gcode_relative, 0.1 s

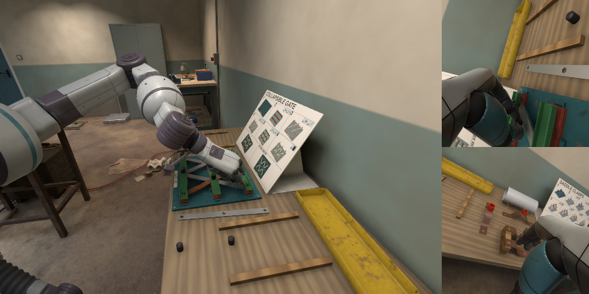R 629 -171 171, 0 0 -100, 100 0 0, 119, tips 21 -14 152, 30 130 154, 6 130 155. L 763 355 40, 19 51 -84, -97 25 -6, 0, tips 21 -44 153, 24 -74 155, 9 -54 88. Camera 826 -196 424, -16 89 -43, 99 17 -2

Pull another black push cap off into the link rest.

T2 G91 G1 X0.5 Y-1.3 Z6.7 A-0.3 B0.0 C0.0 S0.0
T2 M100 (thumb) -0.3 2.6 0.8
T2 M100 (index) -0.2 -2.8 0.9
T2 M100 (middle) 0.0 -0.2 -1.2
